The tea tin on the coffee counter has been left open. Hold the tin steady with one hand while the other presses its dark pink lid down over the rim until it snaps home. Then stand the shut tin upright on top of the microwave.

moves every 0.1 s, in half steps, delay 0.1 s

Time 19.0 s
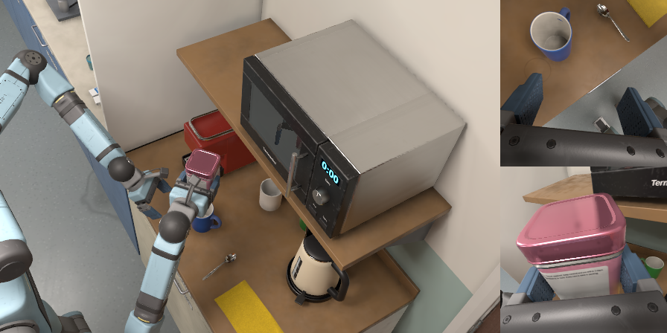C552 R482796476534509594594500466073e445874386 L447871500562577486478500402094e350790563

R526396501e574426537 L501500498
R523396502502504501500e582418523
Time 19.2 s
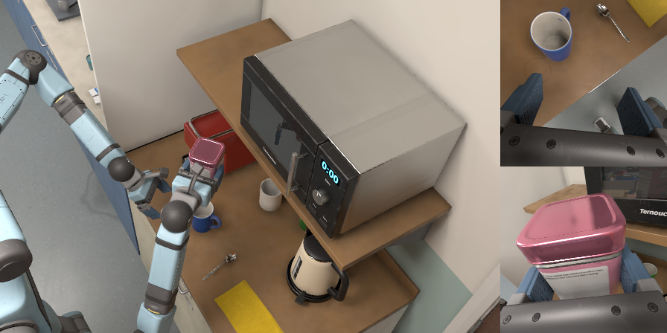C552 R485784476536509593593500464073e453866390 L447871500562577486478500402094e350790563

R523396502500506500500
R526396501e563412525
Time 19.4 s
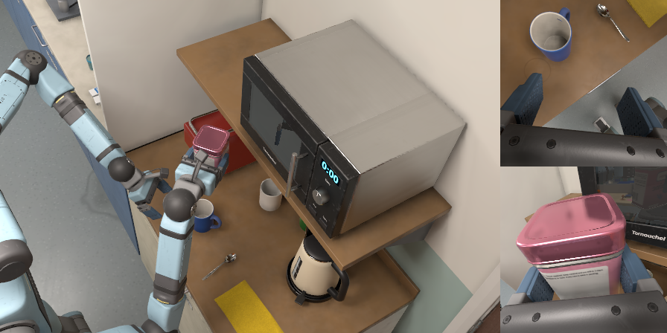C552 R488773477537509592593500463073e462856392 L447871500562577486478500402094e350790563

R524394500501504498500e571404511
R524396500503506500500e561404511
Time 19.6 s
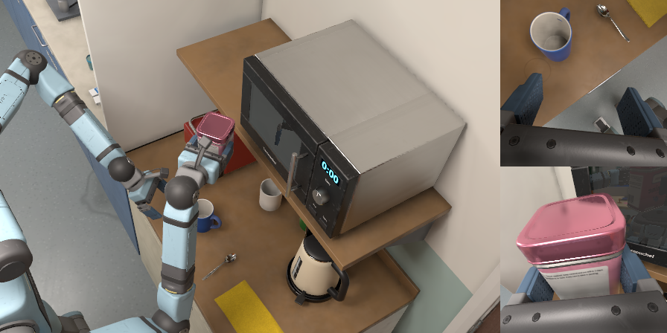C552 R491761477538509592592500461073e469845394 L447871500562577486478500402094e350790563

R524396500e543404523
R523396502500504500500e549398507
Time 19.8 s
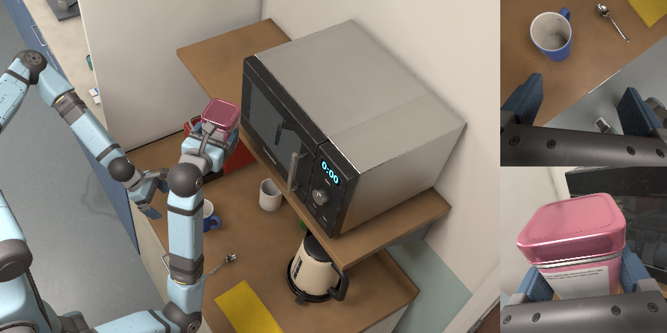C552 R494750477540509591591500459073e474835396 L447872500562577486478500402094e350790563

R523396502500506500500e549394496
R526396501e548386487
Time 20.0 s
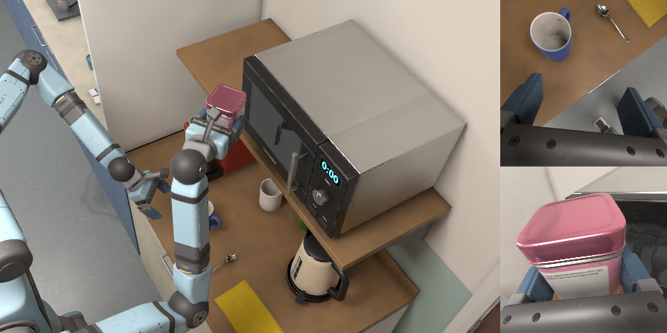C552 R497738478542509590591500458073e480823396 L447872500562577486478500402094e350790563

R535402505501504498500e539392486
R550408513501506498500
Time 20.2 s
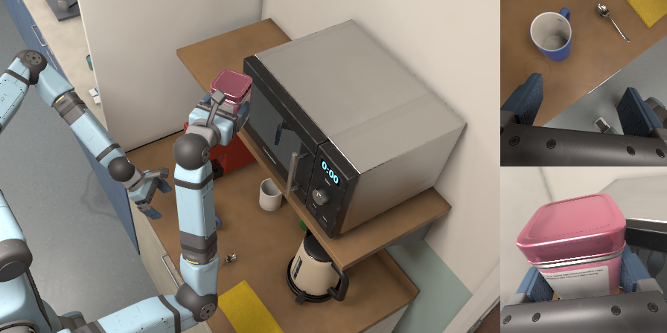C552 R500727478543509590590500457073e485810394 L447872500562577486478500402094e350790563

R565428526
R578450538500504500500
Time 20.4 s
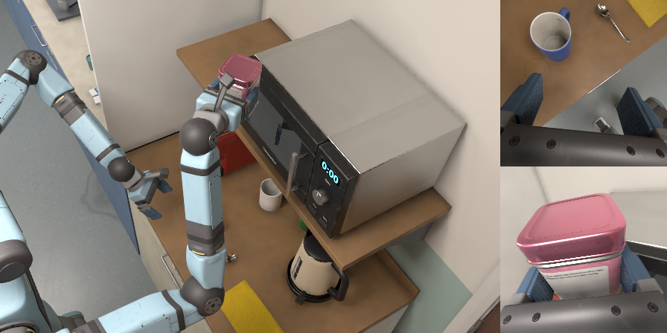C552 R506717480545509589589500455073e485801395 L447871500562577486478500402094e350790563

R588476545
R593496548501502498500e492464514
